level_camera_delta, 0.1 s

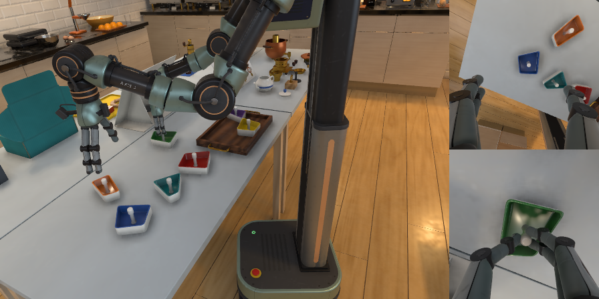R -327 629 1200, 0 100 0, 9 0 -100, 7, tips 0 -12 145, 12 11 146, -12 13 146. L -344 401 671, 0 100 0, 4 0 100, 126, tips 0 75 145, 12 -74 147, -12 -74 147. Base. Camera 686, -4 53 85, 100 7 0

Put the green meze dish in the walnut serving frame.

R500493500500500500493t500509496i500493497m500492497 L500500500 B500500500
